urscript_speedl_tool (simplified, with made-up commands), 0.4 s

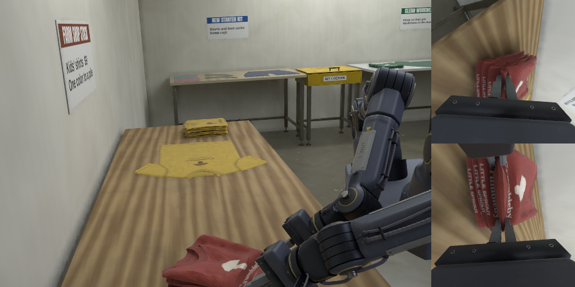R 106 508 834, -73 64 24, -58 -76 29, 7. L 49 508 723, -64 64 43, -57 -77 29, 8. Base. Camera 588, -1 27 96, 100 5 0

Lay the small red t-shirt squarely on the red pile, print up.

right: speedl(in_tool([0.000, 0.004, 0.003, 0.00, 0.00, 0.00]), a=5)
right: rq_move(220)
left: speedl(in_tool([-0.001, 0.004, 0.002, -0.01, 0.00, 0.00]), a=5)
left: rq_move(219)
set_base([0.000, 0.000, 0.000])
